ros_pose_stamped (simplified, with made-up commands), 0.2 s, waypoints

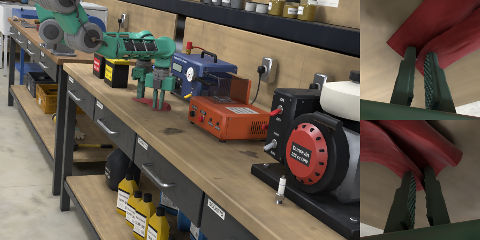R 410 -87 1, 0 0 -100, 74 -67 0, 14. L 401 81 2, 0 0 -100, -67 -74 0, 13. Base. Camera -396 -1895 486, 44 86 -25, 90 -42 12
right_pose: {position: {x: 0.4103, y: -0.0865, z: 0.0015}, orientation: {x: -0.913, y: -0.407, z: 0.002, w: 0.001}}
right_gripper: {position: 0.0140}
left_pose: {position: {x: 0.4008, y: 0.0808, z: 0.0024}, orientation: {x: -0.933, y: 0.360, z: 0.000, w: 0.001}}
left_gripper: {position: 0.0135}
base: {forward: 0.0000, left: 0.0000, turn_left: 0.000}

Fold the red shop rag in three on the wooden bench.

right_pose: {position: {x: 0.4103, y: -0.0865, z: 0.0025}, orientation: {x: -0.913, y: -0.407, z: 0.002, w: 0.001}}
right_gripper: {position: 0.0260}
left_pose: {position: {x: 0.4001, y: 0.0800, z: 0.0014}, orientation: {x: -0.933, y: 0.360, z: 0.001, w: 0.001}}
left_gripper: {position: 0.0265}
base: {forward: -0.0001, left: 0.0001, turn_left: 0.000}
